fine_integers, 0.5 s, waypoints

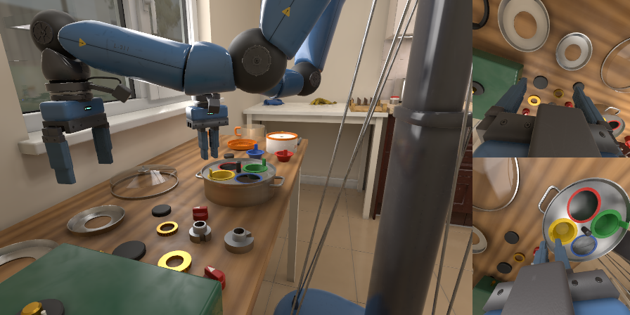R 408 50 126, 0 0 -100, -80 -60 0, 17. L 582 274 165, 0 0 -100, 0 -100 0, 94. Base. Camera 227 681 322, 16 -94 -30, -99 -16 -3
40847,5047,12606,-28106,13972,-18,1672,58181,27427,16477,-31415,2,7,9400,0,0,0

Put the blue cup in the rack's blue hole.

40841,5050,12564,-28109,13972,-16,1672,58170,27425,16481,-31415,2,3,9400,-590,-438,-773
